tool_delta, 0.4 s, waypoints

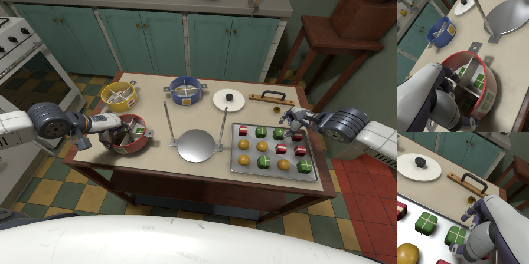R 318 525 372, -23 97 7, 13 -4 99, 30, tips 15 16 125, 15 78 125, 6 44 74, -10 40 66, -21 39 60. L -285 530 328, 0 100 0, -66 0 -75, 47, tips 15 -4 125, 15 -90 126, 6 -43 67, -10 -40 59, -21 -40 54. Base. Head 7 56. Camera 602, 0 83 56, 100 0 0

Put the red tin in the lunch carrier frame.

R500500500500500500499t500500500i500500500m500500501r500500500l500500500 L500500492500500500485t501484500i501516500m500500496r500499497l500499497 E501500
